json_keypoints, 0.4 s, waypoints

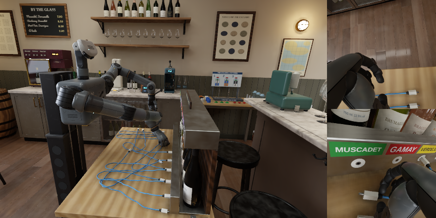R 525 187 1, 10 23 -97, 72 -69 -9, 6, tips 17 30 108, 25 61 109, 6 44 75, -13 40 67. L 427 468 184, 36 -48 -80, 41 -69 60, 11, tips 17 -27 107, 26 -65 109, 6 -44 75, -13 -40 67. Base. Camera 601 -997 636, -7 96 -28, 100 8 2
{"right": {"points": [513.3, 159.1, 117.5, 515.3, 196.0, 2.6, 534.3, 178.0, 0.1], "thumb": [16.9, 29.7, 107.8], "index": [25.2, 61.0, 109.1], "middle": [5.6, 44.1, 75.0], "ring": [-13.1, 40.1, 66.6]}, "left": {"points": [384.2, 525.6, 279.9, 433.4, 457.1, 193.0, 420.7, 478.7, 174.5], "thumb": [17.5, -26.9, 107.5], "index": [25.6, -65.1, 109.3], "middle": [5.6, -44.0, 75.3], "ring": [-13.1, -40.1, 66.9]}, "base": [0.0, 0.0, 0.000]}

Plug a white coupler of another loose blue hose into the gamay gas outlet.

{"right": {"points": [513.3, 160.0, 112.4, 517.9, 194.3, -3.0, 532.4, 180.5, -4.7], "thumb": [17.7, 34.5, 107.7], "index": [24.9, 52.9, 109.3], "middle": [5.6, 44.1, 75.1], "ring": [-13.3, 39.9, 66.4]}, "left": {"points": [385.3, 526.2, 278.8, 434.4, 457.7, 192.0, 421.6, 479.3, 173.4], "thumb": [17.4, -26.8, 107.5], "index": [25.6, -65.4, 109.6], "middle": [5.6, -43.4, 74.6], "ring": [-13.1, -40.1, 66.6]}, "base": [0.1, 0.0, 0.000]}
